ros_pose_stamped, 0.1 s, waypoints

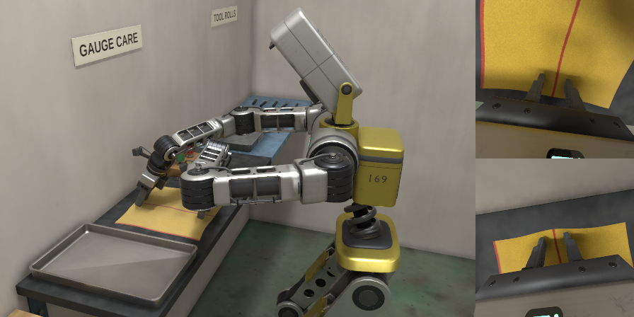R 626 -15 876, 46 -2 -89, -4 -100 0, 35. L 413 12 875, 21 -3 -98, -12 -99 0, 39. Base. Camera 72 1161 1553, 19 -90 -39, -98 -21 1
right_pose: {position: {x: 0.6263, y: -0.0153, z: 0.8764}, orientation: {x: 0.972, y: -0.018, z: 0.234, w: 0.004}}
right_gripper: {position: 0.0348}
left_pose: {position: {x: 0.4130, y: 0.0122, z: 0.8750}, orientation: {x: 0.993, y: -0.061, z: 0.104, w: 0.007}}
left_gripper: {position: 0.0390}
base: {forward: 0.0000, left: 0.0000, turn_left: 0.000}

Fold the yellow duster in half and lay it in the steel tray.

right_pose: {position: {x: 0.6261, y: -0.0153, z: 0.8740}, orientation: {x: 0.972, y: -0.018, z: 0.235, w: 0.003}}
right_gripper: {position: 0.0290}
left_pose: {position: {x: 0.4133, y: 0.0125, z: 0.8712}, orientation: {x: 0.992, y: -0.058, z: 0.108, w: 0.005}}
left_gripper: {position: 0.0280}
